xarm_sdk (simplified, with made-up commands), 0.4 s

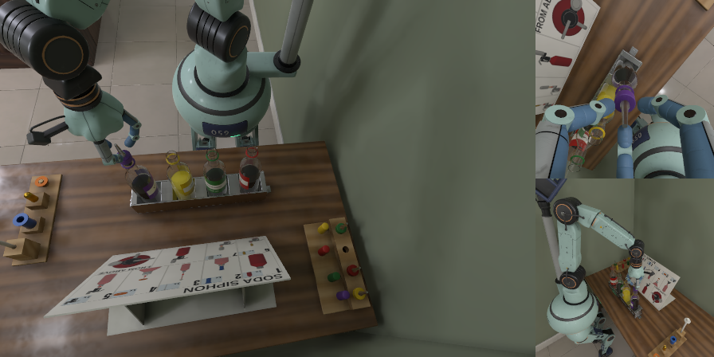R 272 -225 294, 0 -1 -100, -100 -9 0, 30, tips 0 -21 145, 21 13 145, -20 12 144. Base. Camera 613 -6 811, -43 15 -89, 12 99 10
arm.set_servo_cartesian([271.7, -225.2, 293.6, -180.0, -0.4, -85.0])
arm.set_gripper_position(180)
arm.move_thumb(0.0, -21.3, 145.4)
arm.move_index(21.3, 12.9, 145.3)
arm.move_middle(-19.8, 11.7, 144.3)
base.move(0.0, 0.0, 0.0)

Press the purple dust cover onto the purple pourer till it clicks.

arm.set_servo_cartesian([282.6, -209.5, 342.7, -176.9, -1.4, -83.1])
arm.set_gripper_position(309)
arm.move_thumb(0.0, -34.4, 146.8)
arm.move_index(29.3, 17.5, 145.7)
arm.move_middle(-28.7, 16.7, 146.6)
base.move(-0.1, 0.0, 0.0)
